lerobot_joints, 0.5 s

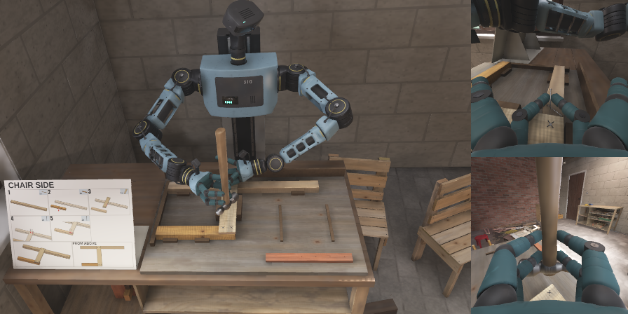R joints 56 35 -56 81 129 -18 23, 672 -39 202, 60 80 0, 80 -60 0, 16, tips 19 -16 130, 19 16 131, -19 17 130, -19 -17 130. L joints 85 37 -114 103 -137 -20 -58, 457 -84 95, 14 -98 -15, -99 -15 0, 112, tips 19 91 116, 19 -91 117, -19 -6 131, -19 10 131. Torso joints 610. Base. Camera 1608 74 1083, -79 -6 -61, -3 100 -6
{"right_j1.pos": 56.4, "right_j2.pos": 35.1, "right_j3.pos": -56.3, "right_j4.pos": 81.4, "right_j5.pos": 128.5, "right_j6.pos": -18.1, "right_j7.pos": 23.3, "right_grip.pos": 14, "right_thumb_x.pos": 18.7, "right_thumb_y.pos": -16.1, "right_thumb_z.pos": 130.1, "right_index_x.pos": 18.6, "right_index_y.pos": 16.1, "right_index_z.pos": 130.6, "right_middle_x.pos": -18.6, "right_middle_y.pos": 16.8, "right_middle_z.pos": 130.5, "right_ring_x.pos": -18.6, "right_ring_y.pos": -17.2, "right_ring_z.pos": 130.3, "left_j1.pos": 84.6, "left_j2.pos": 36.6, "left_j3.pos": -114.0, "left_j4.pos": 103.3, "left_j5.pos": -136.6, "left_j6.pos": -19.8, "left_j7.pos": -58.2, "left_grip.pos": 100, "left_thumb_x.pos": 19.0, "left_thumb_y.pos": 90.6, "left_thumb_z.pos": 116.4, "left_index_x.pos": 18.6, "left_index_y.pos": -90.6, "left_index_z.pos": 116.6, "left_middle_x.pos": -18.6, "left_middle_y.pos": -6.1, "left_middle_z.pos": 131.2, "left_ring_x.pos": -18.6, "left_ring_y.pos": 9.8, "left_ring_z.pos": 130.7, "t1.pos": 610.1, "forward.pos": 0.0, "left.pos": 0.0, "turn_left.pos": 0.0}

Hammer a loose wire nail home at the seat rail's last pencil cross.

{"right_j1.pos": 56.4, "right_j2.pos": 35.2, "right_j3.pos": -56.4, "right_j4.pos": 81.6, "right_j5.pos": 128.6, "right_j6.pos": -18.0, "right_j7.pos": 23.5, "right_grip.pos": 1, "right_thumb_x.pos": 18.9, "right_thumb_y.pos": 8.8, "right_thumb_z.pos": 117.1, "right_index_x.pos": 17.6, "right_index_y.pos": -21.1, "right_index_z.pos": 107.6, "right_middle_x.pos": -19.6, "right_middle_y.pos": -19.2, "right_middle_z.pos": 107.5, "right_ring_x.pos": -19.6, "right_ring_y.pos": 19.8, "right_ring_z.pos": 106.3, "left_j1.pos": 82.6, "left_j2.pos": 36.9, "left_j3.pos": -112.2, "left_j4.pos": 103.6, "left_j5.pos": -136.0, "left_j6.pos": -18.8, "left_j7.pos": -60.2, "left_grip.pos": 100, "left_thumb_x.pos": 18.9, "left_thumb_y.pos": 90.6, "left_thumb_z.pos": 116.4, "left_index_x.pos": 18.6, "left_index_y.pos": -90.0, "left_index_z.pos": 116.3, "left_middle_x.pos": -18.6, "left_middle_y.pos": -4.4, "left_middle_z.pos": 130.7, "left_ring_x.pos": -18.6, "left_ring_y.pos": 7.9, "left_ring_z.pos": 130.1, "t1.pos": 610.3, "forward.pos": 0.0, "left.pos": 0.0, "turn_left.pos": 0.0}
